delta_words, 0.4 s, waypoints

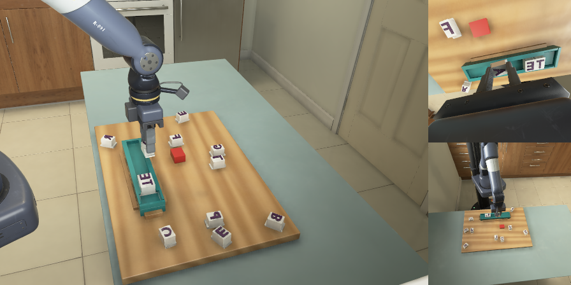R -137 517 756, 0 100 1, 42 1 -91, 31. Base. Camera 623, 3 56 83, 100 -5 0

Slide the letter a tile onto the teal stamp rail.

R right 10 near 70 ccw 43 tipright 1 close 9 B500500501
